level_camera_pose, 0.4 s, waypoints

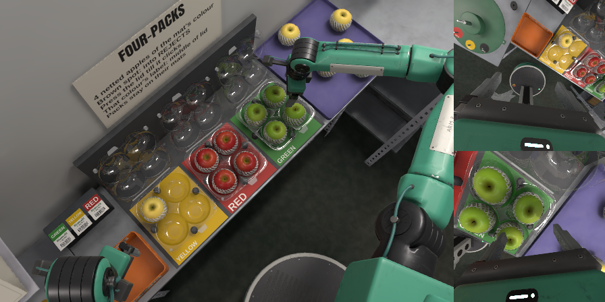R 191 1085 578, -5 100 5, 3 -5 100, 94. L -213 787 0, 0 100 0, 40 0 92, 110. Base. Camera 1193, 0 95 32, 100 0 0
R548771395495600505503495600094 L447697250500600500540500592110 B500500500

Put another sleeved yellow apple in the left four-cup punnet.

R578771420495600506502494600094
